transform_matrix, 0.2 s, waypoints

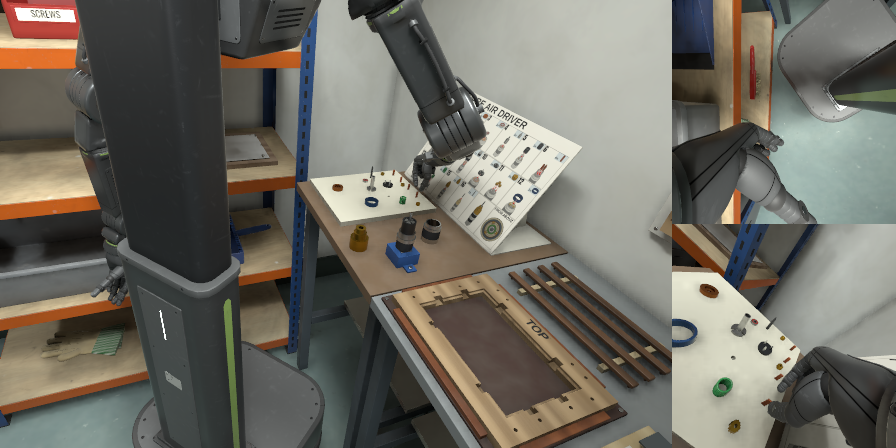R 504 -248 851, 0 1 -100, 61 79 0, 7, tips 13 25 104, 13 53 106, 5 37 62, -8 34 55, -18 33 50. L -111 273 624, -81 -5 -58, -56 -18 81, 81, tips 13 10 103, 18 -89 104, 3 -90 105, -11 -90 102, -24 -88 86. Base. Camera -521 -512 1375, 75 37 -55, 49 -87 9
right matrix: -0.789 0.615 -0.004 0.504 0.615 0.789 0.009 -0.248 0.009 0.005 -1.000 0.851; gripper: 0.007; thumb: 0.013 0.025 0.104; index: 0.013 0.053 0.106; middle: 0.005 0.037 0.062; ring: -0.008 0.034 0.055; little: -0.018 0.033 0.050
left matrix: 0.148 -0.563 -0.813 -0.111 -0.982 -0.183 -0.053 0.273 -0.119 0.806 -0.580 0.624; gripper: 0.081; thumb: 0.013 0.010 0.103; index: 0.018 -0.089 0.104; middle: 0.003 -0.090 0.105; ring: -0.011 -0.090 0.102; little: -0.024 -0.088 0.086
base: 0.000 0.000 0.000

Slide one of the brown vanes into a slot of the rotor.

right matrix: -0.788 0.615 -0.001 0.503 0.615 0.788 0.007 -0.248 0.006 0.005 -1.000 0.851; thumb: 0.013 0.025 0.105; middle: 0.005 0.037 0.063
left matrix: 0.148 -0.563 -0.813 -0.111 -0.982 -0.183 -0.052 0.273 -0.119 0.806 -0.580 0.625
